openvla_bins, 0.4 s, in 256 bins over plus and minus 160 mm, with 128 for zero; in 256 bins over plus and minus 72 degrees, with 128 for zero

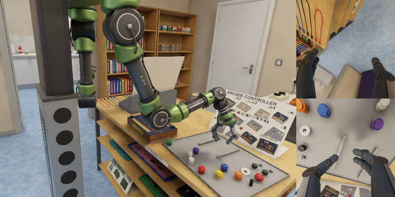R 384 213 968, -5 96 29, -81 -21 55, 36, tips 0 -27 145, 12 26 147, -12 26 146. L -500 -24 1463, -20 64 74, -51 58 -63, 126, tips 0 75 145, 12 -74 147, -12 -74 147. Base. Camera 1366, 4 -96 -29

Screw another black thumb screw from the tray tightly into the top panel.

181 154 88 128 123 126 73 128 128 128 128 128 128 128 128 128 128 128 128 128 128 128 255 128 128 128 128 128 128 128 128 128 128 128 128
